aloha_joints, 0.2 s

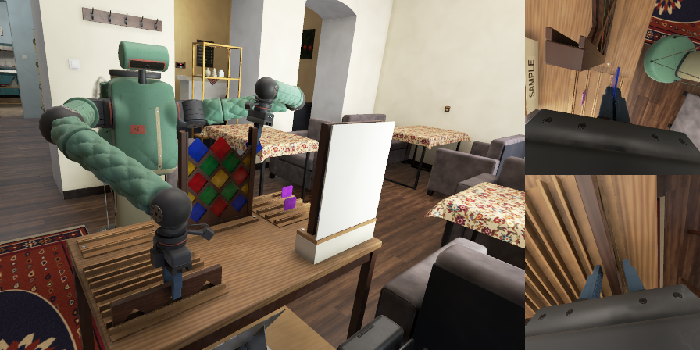R joints 96 12 -117 44 -67 77 109, 1064 -122 53, 0 0 -100, 99 15 0, 36. L joints 120 67 -103 120 -69 88 152, 631 321 296, 3 -17 -98, -99 -16 0, 2. Torso joints 523. Base. Camera 1700 -283 554, -81 50 -31, 50 86 8
[2.090, 1.168, -1.802, 2.101, -1.201, 1.528, 2.654, 0.02, 1.679, 0.210, -2.038, 0.764, -1.170, 1.341, 1.904, 0.33, 0.523, 0.000, 0.000, 0.000]

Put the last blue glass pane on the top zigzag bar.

[2.130, 1.049, -1.803, 2.082, -1.179, 1.581, 2.745, 0.00, 1.677, 0.210, -2.039, 0.765, -1.171, 1.339, 1.904, 0.33, 0.525, 0.000, 0.000, 0.000]
